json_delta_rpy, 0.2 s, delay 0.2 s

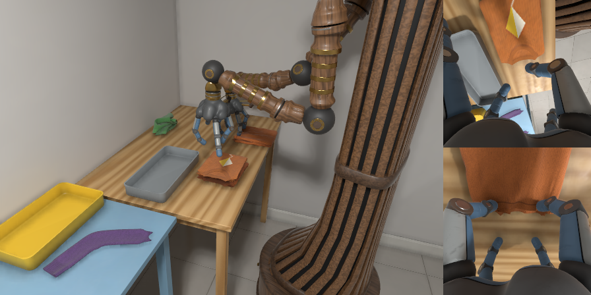R 628 -74 836, -9 -3 -100, 43 90 -6, 114, tips 0 -67 179, 67 0 179, 0 67 179, -66 0 179. L 419 344 993, 0 0 -100, -65 -76 0, 54, tips 0 37 179, 146 0 157, 0 -37 178, -142 0 161. Base. Camera -337 1236 1580, 55 -69 -47, -78 -63 2

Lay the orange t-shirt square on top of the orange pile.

{"right": {"position": {"x": 8.5, "y": 2.9, "z": -0.7}, "grip": 0.66, "thumb": {"thumb_x": 0.0, "thumb_y": -2.8, "thumb_z": 0.0}, "index": {"index_x": 3.2, "index_y": 0.0, "index_z": 0.0}, "middle": {"middle_x": 0.0, "middle_y": 3.2, "middle_z": 0.0}, "ring": {"ring_x": -2.9, "ring_y": 0.0, "ring_z": 0.0}}}
